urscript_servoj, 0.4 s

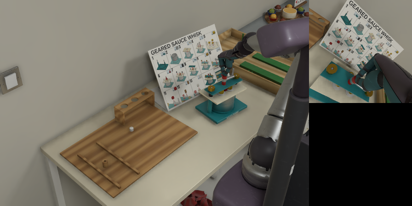R joints 78 49 49 81 -18 32 -31, 523 -391 205, 1 -1 -100, 99 -13 1, 0, tips 14 39 124, 17 50 125, 7 43 69, -10 40 61, -21 40 56. Torso joints 719. Base. Camera -365 906 1248, 57 -55 -62, -70 -71 -1
servoj([1.3668, 0.8478, 0.8502, 1.4193, -0.3161, 0.5610, -0.5352])
rq_move(255)
set_thumb([0.014, 0.039, 0.124])
set_index([0.017, 0.050, 0.125])
set_middle([0.007, 0.043, 0.069])
set_ring([-0.010, 0.040, 0.061])
set_little([-0.021, 0.040, 0.056])
set_torso([0.719])
set_base([0.000, 0.000, 0.0000])

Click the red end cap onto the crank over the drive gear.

servoj([1.3699, 0.8476, 0.8532, 1.4219, -0.3212, 0.5617, -0.5300])
set_thumb([0.016, 0.054, 0.119])
set_index([0.019, 0.036, 0.119])
set_middle([0.007, 0.043, 0.065])
set_ring([-0.010, 0.040, 0.058])
set_little([-0.021, 0.041, 0.053])
set_torso([0.718])
set_base([0.000, 0.000, 0.0003])
